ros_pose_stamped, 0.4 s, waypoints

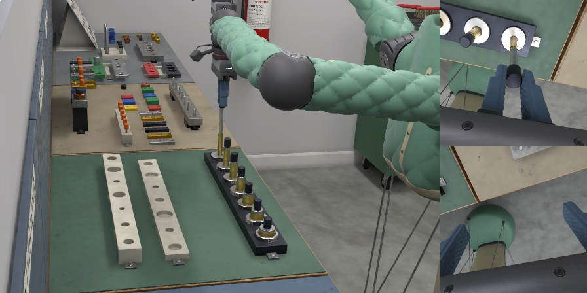R 623 -401 305, 0 0 -100, 0 -100 0, 110. L 648 -127 195, -1 0 -100, 9 -100 0, 17. Base. Camera 922 1613 737, -15 -92 -36, -99 14 5
right_pose: {position: {x: 0.6229, y: -0.4007, z: 0.3047}, orientation: {x: -1.000, y: 0.000, z: 0.001, w: 0.001}}
right_gripper: {position: 0.1100}
left_pose: {position: {x: 0.6475, y: -0.1265, z: 0.1945}, orientation: {x: -0.999, y: -0.044, z: 0.003, w: 0.001}}
left_gripper: {position: 0.0172}
base: {forward: 0.0000, left: 0.0000, turn_left: 0.000}

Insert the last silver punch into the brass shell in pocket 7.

right_pose: {position: {x: 0.6225, y: -0.4007, z: 0.3049}, orientation: {x: -1.000, y: 0.000, z: 0.001, w: 0.001}}
left_pose: {position: {x: 0.6469, y: -0.1265, z: 0.1620}, orientation: {x: -0.999, y: -0.044, z: 0.002, w: 0.000}}
left_gripper: {position: 0.0093}
